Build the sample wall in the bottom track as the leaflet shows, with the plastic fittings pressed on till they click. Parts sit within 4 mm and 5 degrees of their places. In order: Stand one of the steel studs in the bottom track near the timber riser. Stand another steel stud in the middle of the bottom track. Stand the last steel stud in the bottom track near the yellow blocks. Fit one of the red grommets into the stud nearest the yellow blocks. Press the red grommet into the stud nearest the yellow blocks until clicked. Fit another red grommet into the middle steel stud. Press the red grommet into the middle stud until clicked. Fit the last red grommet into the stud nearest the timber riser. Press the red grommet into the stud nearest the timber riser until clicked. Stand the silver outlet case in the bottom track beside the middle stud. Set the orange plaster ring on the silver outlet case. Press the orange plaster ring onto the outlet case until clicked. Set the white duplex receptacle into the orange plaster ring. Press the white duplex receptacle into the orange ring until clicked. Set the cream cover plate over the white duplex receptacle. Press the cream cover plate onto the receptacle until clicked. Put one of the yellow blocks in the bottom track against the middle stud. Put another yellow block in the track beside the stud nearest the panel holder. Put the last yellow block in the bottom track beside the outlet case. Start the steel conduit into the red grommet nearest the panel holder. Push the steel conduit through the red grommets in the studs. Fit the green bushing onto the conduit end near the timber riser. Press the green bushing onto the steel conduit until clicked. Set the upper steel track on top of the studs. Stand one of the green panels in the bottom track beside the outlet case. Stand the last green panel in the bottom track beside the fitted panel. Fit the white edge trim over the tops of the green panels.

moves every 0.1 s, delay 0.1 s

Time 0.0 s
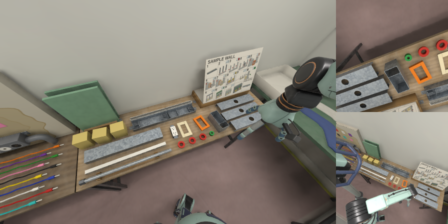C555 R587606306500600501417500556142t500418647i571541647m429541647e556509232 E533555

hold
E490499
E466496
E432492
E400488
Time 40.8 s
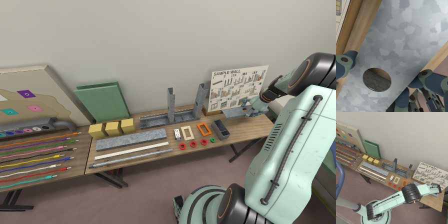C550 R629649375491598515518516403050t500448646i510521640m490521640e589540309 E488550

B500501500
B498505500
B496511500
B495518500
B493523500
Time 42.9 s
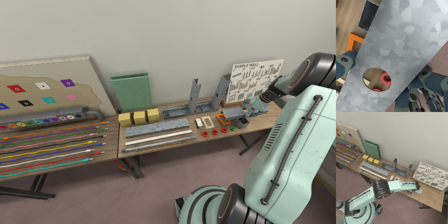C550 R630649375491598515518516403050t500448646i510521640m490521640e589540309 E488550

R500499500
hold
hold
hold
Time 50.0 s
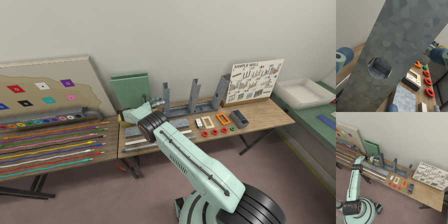C550 R490650394590508543543501410103t500440646i551530646m448530646e484596316 E488550

R491499496499496500500
hold
hold
hold
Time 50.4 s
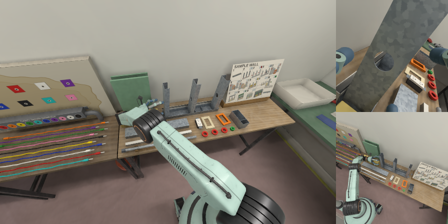C550 R486650393588508548548501412103t500440646i551530646m448530646e483594315 E488550

hold
R502500487
R505499471
R508497455
R512496445499499501500t500505500i494497500m505497500
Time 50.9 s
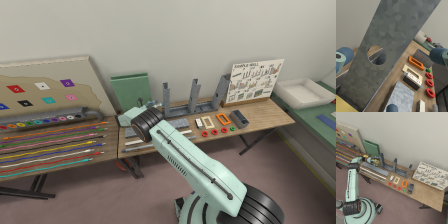C550 R487650387587509548548501412103t500440646i551530646m448530646e482589313 E488550

R521490457493494505500t500511500i489494500m511494500
R530485477486489509500i489494500m511494500
R537486497480485514500t500508500i489494500m510494500
R540489511476481518500t500505500i491494500m510494500
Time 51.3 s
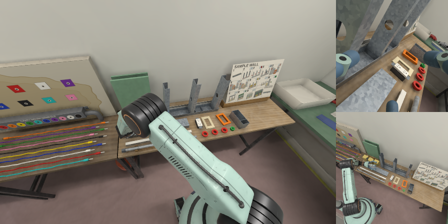C550 R497646370579523557560494420082t500450646i542524646m458525646e490555305 E488550

R539495512475479520500t500505500i496497500m504497500
R538501506474478522500t500504500i496498500m504497500
R539507496475479523500t500505500i498499500
R543512488475479524500t500505500m502499500
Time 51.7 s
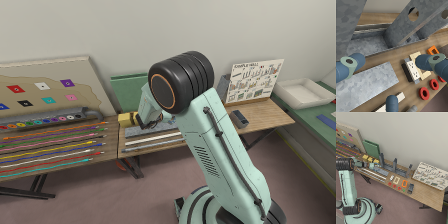C550 R513646374546565561584491446068t500456646i535520646m464520647e517529300 E488550

R548519480475481525500t500505500
R552524473475484527500t500507499i490494498m511494498
R553527471477487531500t500501500i499499500m501499500
R552528473480490533500i501501500m499501500
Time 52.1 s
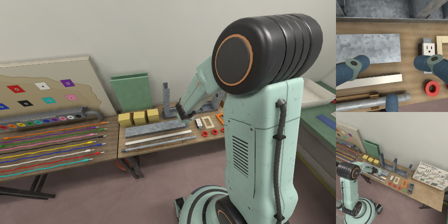C550 R530653366508590543595507469060t500461646i532519646m467519646e537521298 E488550

R550528480485492535500
R551526489490492537500
R551521499496492536500
R549518503500493532500
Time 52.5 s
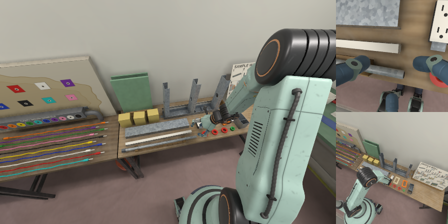C550 R554666356450584520581554478061t500461646i533519646m467519646e574537314 E488550

R537513504503495523500
R525508503503497514500
R510503502502498506500
R502502501
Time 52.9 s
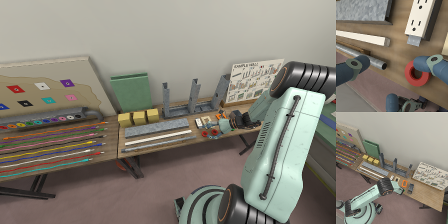C550 R568670357426565518563576486061t500461646i533520646m467520646e590551318 E488550

hold
hold
hold
hold
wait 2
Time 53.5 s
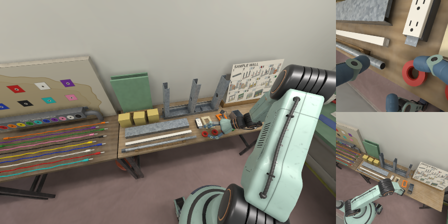C550 R568670357425564517563577487061t500461646i533520646m467520646e590552318 E488550

hold
R497507500
R495514501
R495517502
R496516502
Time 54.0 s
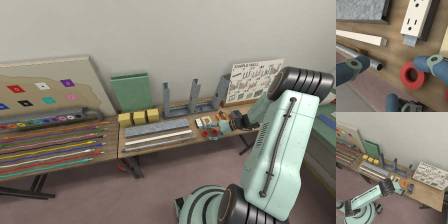C550 R567674358425564517563577487061t500461646i533520646m467520646e591554319 E488550

R496515501
R496513500
R497509500
R499505501t500506500i496497500m505497500
